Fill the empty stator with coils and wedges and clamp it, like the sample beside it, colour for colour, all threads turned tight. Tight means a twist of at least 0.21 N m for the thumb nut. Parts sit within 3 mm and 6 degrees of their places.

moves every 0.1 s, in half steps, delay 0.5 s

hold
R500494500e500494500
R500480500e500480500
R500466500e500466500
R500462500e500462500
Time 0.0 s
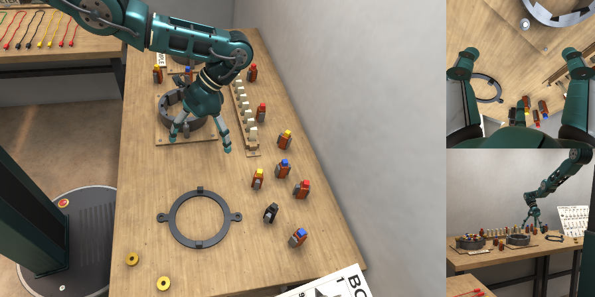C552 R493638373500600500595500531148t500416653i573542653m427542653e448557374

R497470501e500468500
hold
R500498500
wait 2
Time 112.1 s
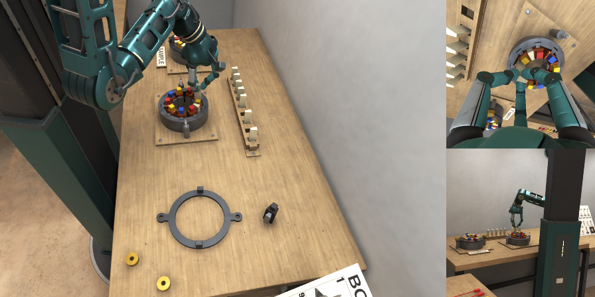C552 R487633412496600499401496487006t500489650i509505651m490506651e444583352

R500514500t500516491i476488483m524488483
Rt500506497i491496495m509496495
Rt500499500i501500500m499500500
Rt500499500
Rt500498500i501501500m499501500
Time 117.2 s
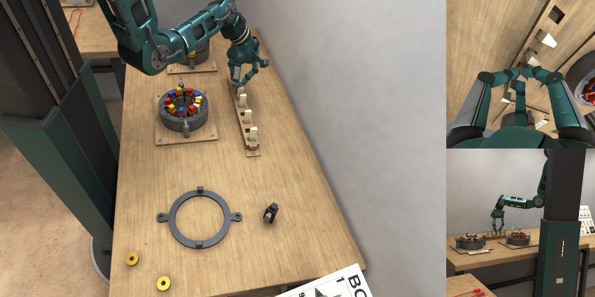C552 R520645436500600500401500483010t500487652i512507652m488507653e462584381

R498440499t500515491i479488486
R498432499499498502500i480488486
R492434498499496502500
R477442491500488500500
R459454482500478500500
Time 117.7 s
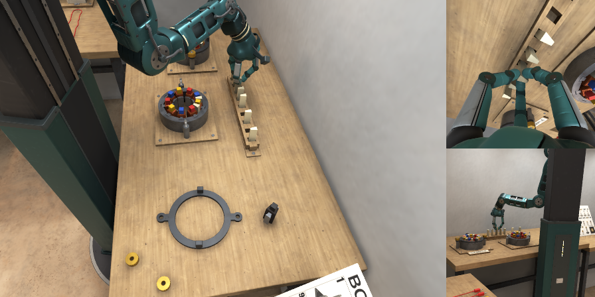C552 R520640436500600501401500483006t500490651i511506651m490506651e462584381

R437472474500468500500
R419486468500458500500
R404496461499448502500
R402502462499442502500
R413506466500448500500
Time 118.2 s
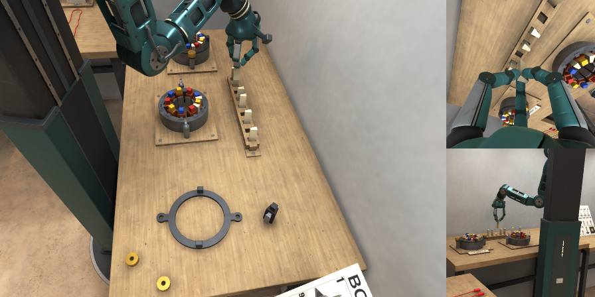C552 R515624434500600501403500475006t500490651i511506651m490506651e460584379

R434508474500458500500
R455506482501470503500
R474504489501482503500
R489502496
hold
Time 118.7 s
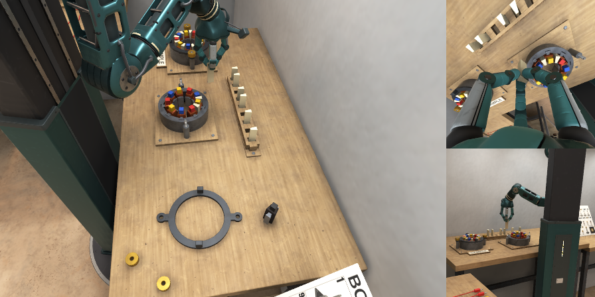C552 R494623426500600500421500438006t500490651i511506651m490506651e449585363

hold
hold
hold
R502508501
R502518501
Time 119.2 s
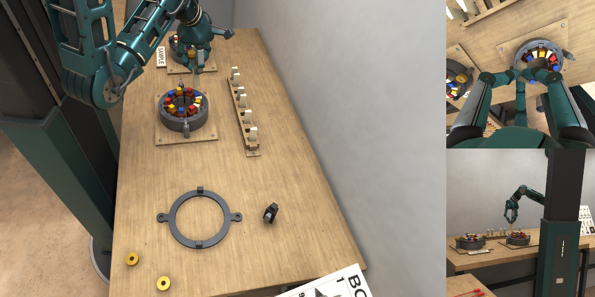C552 R485624422500600501435500424006t500490651i511506651m490506651e444583353

R502528501501500503500
R502532501
R500528500i480489487m521489486
R498522499
R497512498
R498504496
R495500492
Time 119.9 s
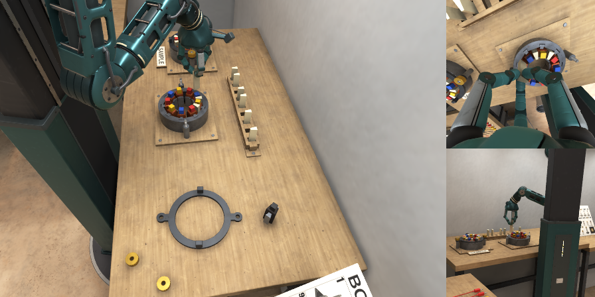C552 R486628423499600501434500424006t500490651i511506651m490506651e443583352

R492500490i480490487m521489486
R492500490i480490487m521489486
R494500494i480490487m521489486
R498504496i480490487m521490486
R500510500i480490487m521490486
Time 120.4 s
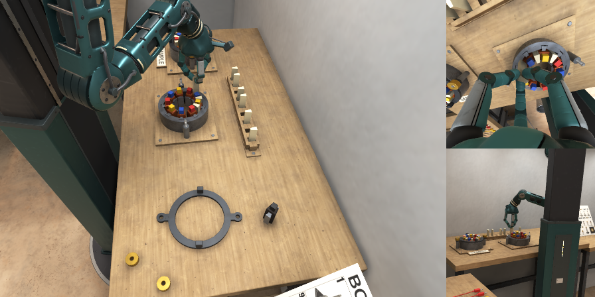C552 R485632422499600501434500424006t500490651i511506651m490506651e442582351

R502516501i479490487m521489486
R502520501i479490487m521489486
R502524501501500498500i479490487m521490486
R502526501i479490487m521490486
R500520500i480490487m521490486
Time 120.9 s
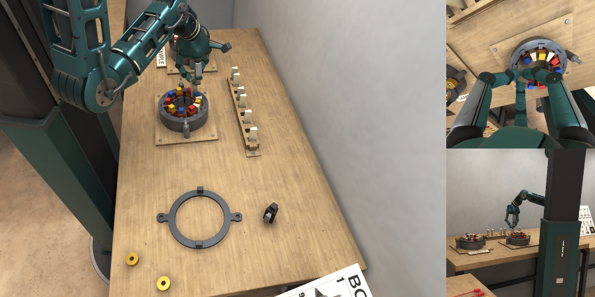C552 R484633420499600501434500424006t500490651i511506651m490506651e441582349

R500514500t500511494i484492491m516492490
Rt500504498i494497497m506497497
Rt500499500i501500500m499500500
Rt500499500
Rt500498500i502501500m499501500
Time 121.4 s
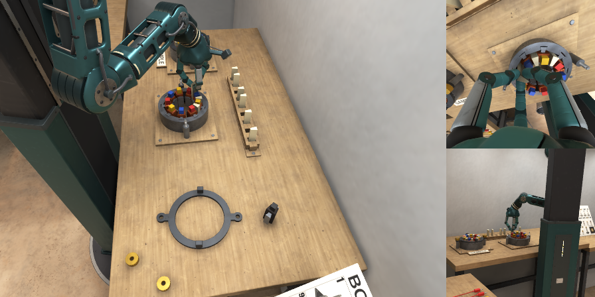C552 R484639421499600501434500424006t500490651i511506651m490506651e441582349

Rt500498500m498501500
Rt500494500i505503500m495503500
Rt500493500i506504500m493504500
Rt500494501i505503501
Rt500496501m497502501
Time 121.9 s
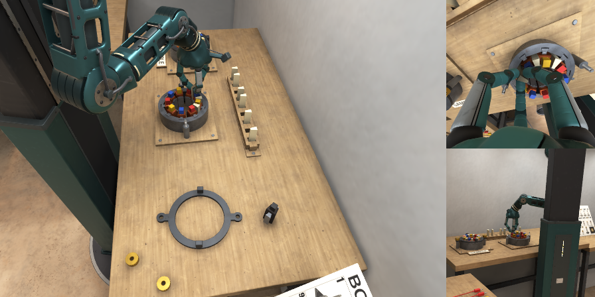C552 R484640421499600501434500424010t500488651i512507652m488507652e441582349

hold
hold
hold
Ri501501501
hold
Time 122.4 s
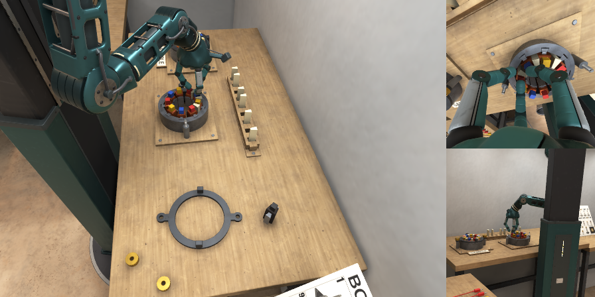C552 R484640421499600501434500424024t500480652i518510652m482510652e441582349

hold
R500492500
R500482500
R500478500
R502480501
R509486508500506500500
R519492519500512500500
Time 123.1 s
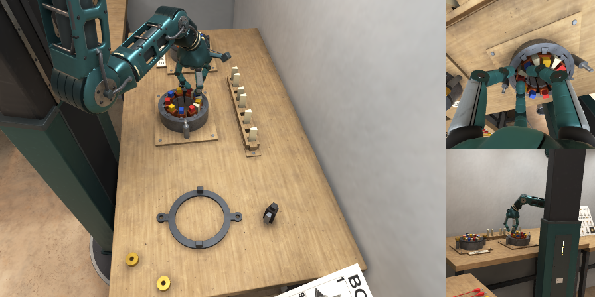C552 R484639421499600501434500424026t500479652i518511653m482511653e441582349

R533494534500522500500
R549492550500532500500
R567492568500540500500
R581494579498548499500
R585498584498552499500
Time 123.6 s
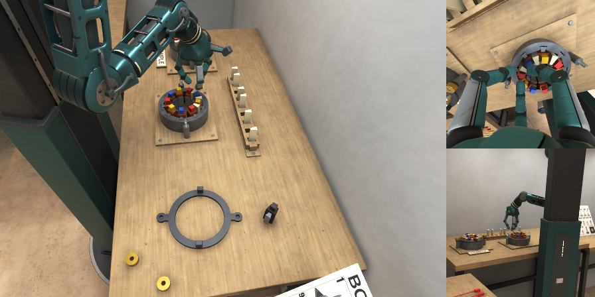C552 R486635422499600501431501427026t500479652i519511653m481511653e443583351

R583502583498550499500
R572504571498542499500
R557504557501532498500
R538504537501522498500
R523504521501512498500
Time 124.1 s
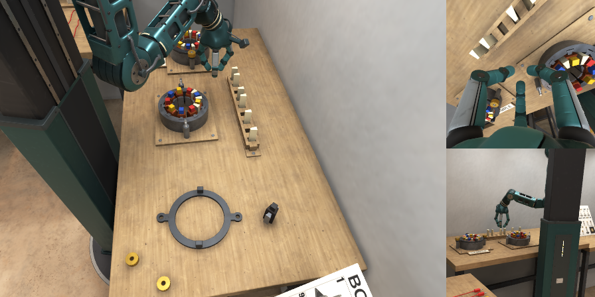C552 R503633440500600501409500458026t500479652i519511653m481511653e456585375

R508502510500506500500
R501500503500502500500
hold
hold
hold
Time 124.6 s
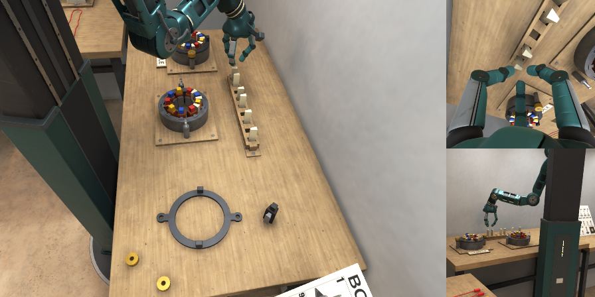C552 R517635453500600500401500483026t500479652i519511653m481511653e466580393

R500506500
R500514500500498500500
R500524500500496500500
R499532502500496500500
R499536502
R500534500t500502500i497498500m503498500
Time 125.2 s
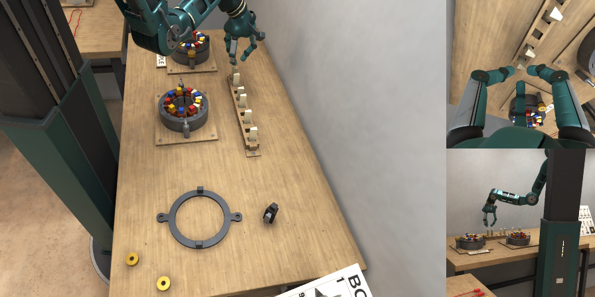C552 R517635454500600500401500484026t500479652i519511653m481511653e467580394

R500526500t500505500i495497500m505497500
R500518500
Rt500505500i495497499m505497499
Rt500505500i495497499m505497499
Rt500501500i499499499m501499499
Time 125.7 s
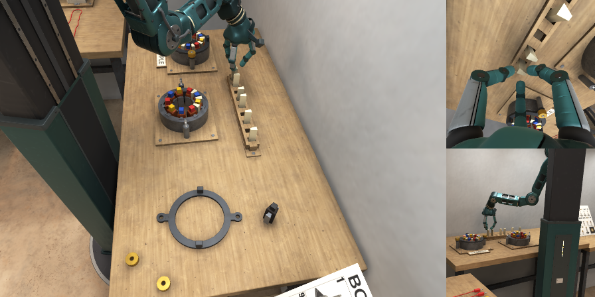C552 R517642454500600500402500482026t500479652i519511653m481511653e467580394

Rt500507497i490494495m509495495
R500498500t500514492i481489488m518489488
R500486500t500520488i475485482m525486482
R500472500i475486482m525486482
R500452500
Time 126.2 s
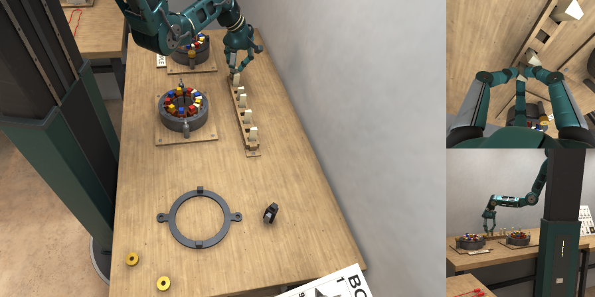C552 R517645454500600500402500482011t500486652i512507652m488507652e467580394

R498436499i475486481
R498430499500502500500m525486482
R497432498499508502500
R491446495499520502500
R485462491499536502500
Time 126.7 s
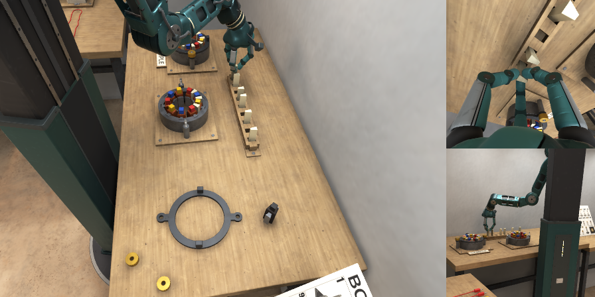C552 R517642454500600500402500482006t500489651i510506651m490506651e467580393

R478480487497554501500
R473490484500568500500
R469496481500580500500
R471494487504588498500
R490494513517586494500
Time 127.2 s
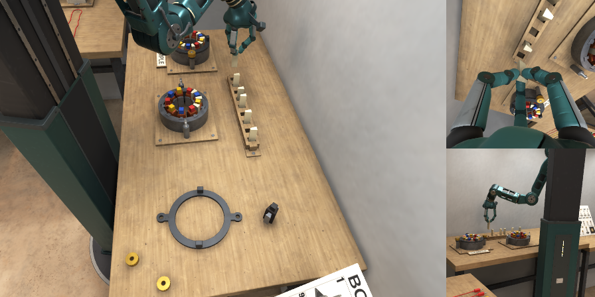C552 R516625453500600501400500492006t500489651i510506651m490506651e467580395

R510498541532580489500
R525500567541578490500
R529500580546576497500
R527500584547578507500
R519502577546580513500
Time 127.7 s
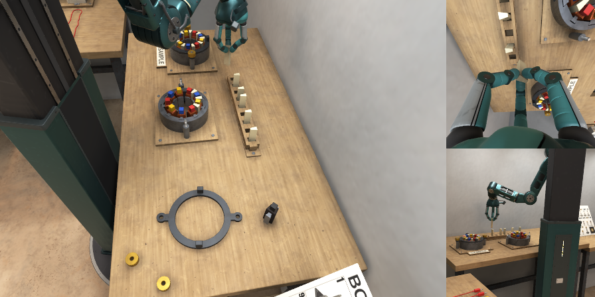C552 R509623450502600503418500557006t500489651i510506651m490506651e466578400

R507502562541580520500
R494502548536580526500
R485500533531582530500
R480500521526584534500
R470500508521582538500
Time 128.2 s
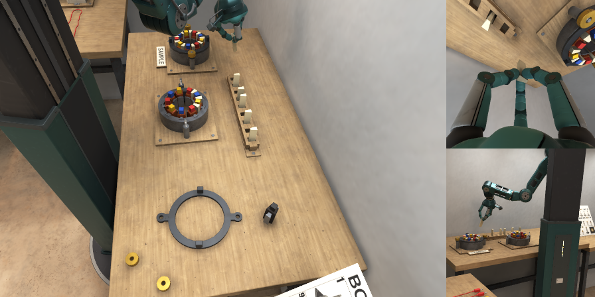C552 R515623469517593534474471592006t500489651i510506651m490506651e472573408

R463500496515580542500
R453498481507580544500
R445496467500580547500
R432498445493580547500
R427498428487576546500t500517490i474486480m525486481
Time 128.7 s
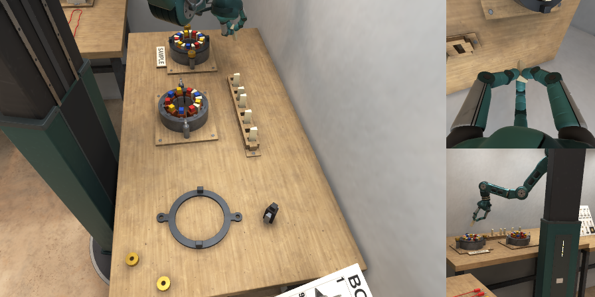C552 R512623480525587543550450571006t500489651i510506651m490506651e475572409

R424500410481570540500
R424500398478562533500
R425504385476556525500
R428504380476554516500
R432506384480558509500
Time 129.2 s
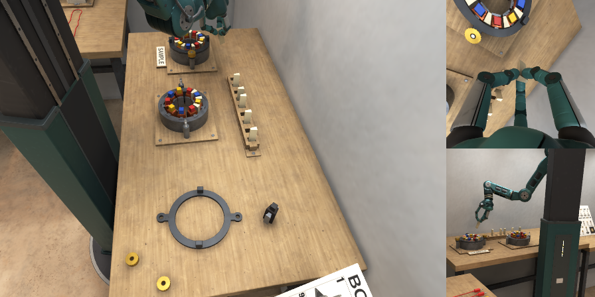C552 R497623471516595528597480513006t500489651i510506651m490506651e471577399

R439504396487560506500
R448504415492558505500
R459504436496554502500
R472502457500540500500
R485500475500524500500
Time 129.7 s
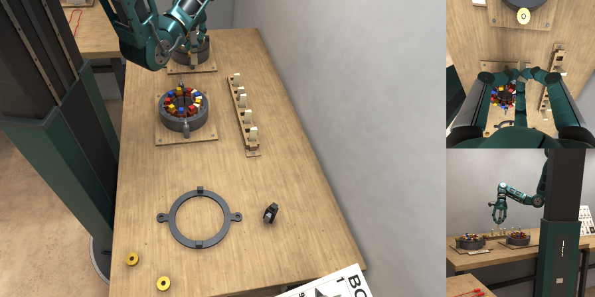C552 R479623445502600507594500466006t500489651i510506651m490506651e460584381

R494500487500510500500
hold
hold
hold
hold
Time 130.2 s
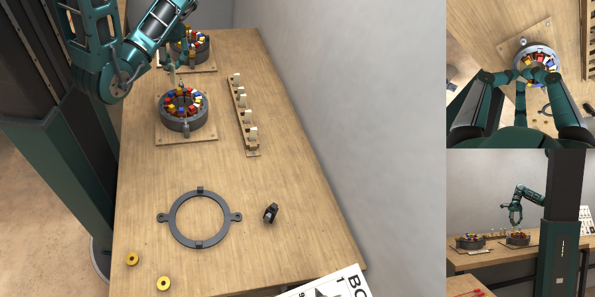C552 R466624423500600500565500424006t500489651i510506651m490506651e444583355

R499508502
R499518502499502497500
R499528502
R499534502
R502530501500502500500
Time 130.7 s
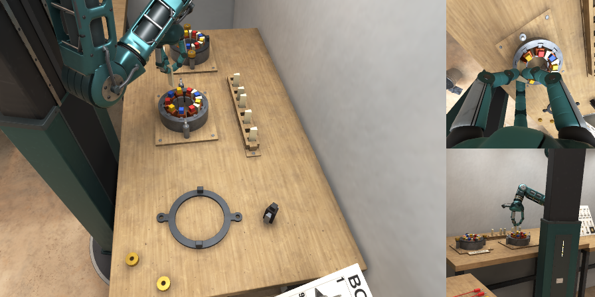C552 R466624422500600500564500423006t500489651i510506651m490506651e443583354

R500522500
R501512498
R503504495i473486480m526486481
R507500492
R508498491
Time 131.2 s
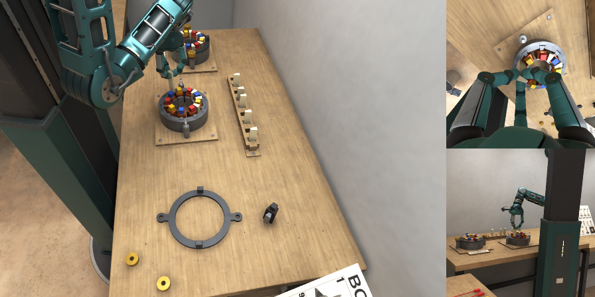C552 R466631423501600500563499422006t500489651i510506651m490506651e443583353

R508500491
R506502494i473486480m526486481
R504504498i474486480m526486481
R501508498t500516491i474486480m526486481
R499516502i473486480m526486481
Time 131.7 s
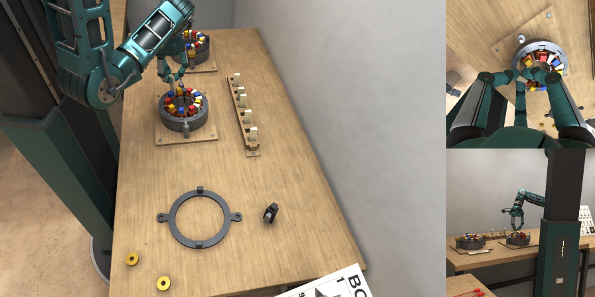C552 R467632421501600500562499422006t500489651i510506651m490506651e442583352

R499522502i473486480m526486481
R499524502i473486480m526487481
R499524502502500501500i474486480m526487481
R499520502i474486480m526487481
R500514500502500501500t500512494i479489486m520490487
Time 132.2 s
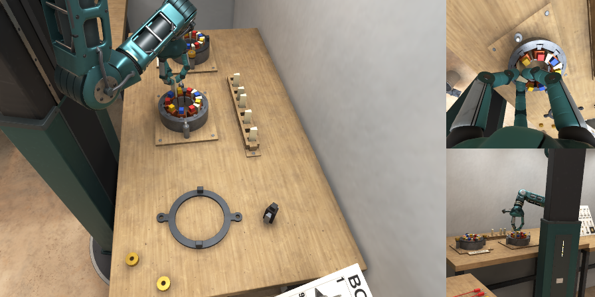C552 R467634420501600500562499422006t500489651i510506651m490506651e441583352

Rt500504498i492496496m507496496
R500502500t500499500i501500500m499500500
Rt500499500
Rt500498500i502501500m499501500
Rt500498500i502501500m499501500
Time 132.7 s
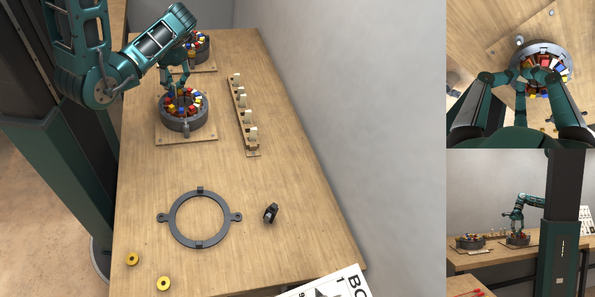C552 R467640421500600501562500422006t500489651i510506651m490506651e441583352

Rt500495500i505503500m496503500
Rt500495501i507504501m494504501
Rt500495501i507504501m493504501
Rt500497501m493504502
Ri504503501m494504501
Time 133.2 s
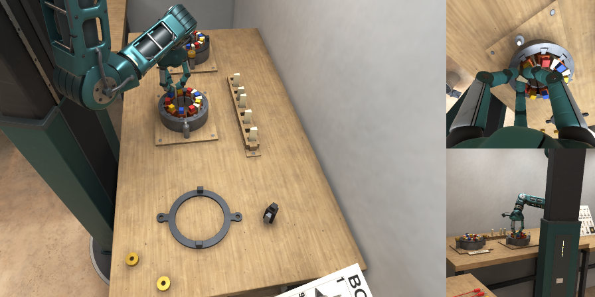C552 R467640421500600501562500422011t500486651i512507651m488507651e441583352

Rt500499500m495503501
Rt500499500
Ri502501501m497502502
hold
Rm498501502
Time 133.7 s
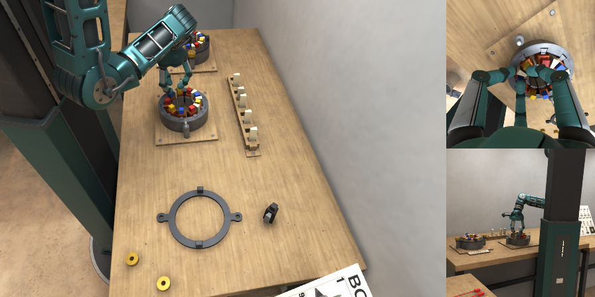C552 R467640421500600501562500422025t500480652i519511652m482510652e441583352

Ri501501501
R500500500m498501502
R500492500i500500501
R500482500m499501501
R500464500i498499499m501499499
R500448500i498499499m503499499
R500436500
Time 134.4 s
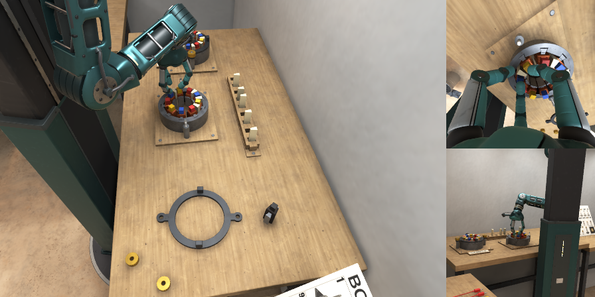C552 R467640421500600501562500422028t500479652i520512653m480511652e441583352

R500432500
R500434500
R500442500
R500456500
R500470500
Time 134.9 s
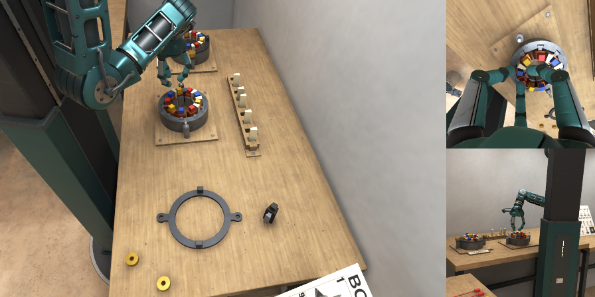C552 R467631421500600501562500422027t500479652i519511653m480511653e441583352

R500486500
hold
hold
B499500500
B492500500
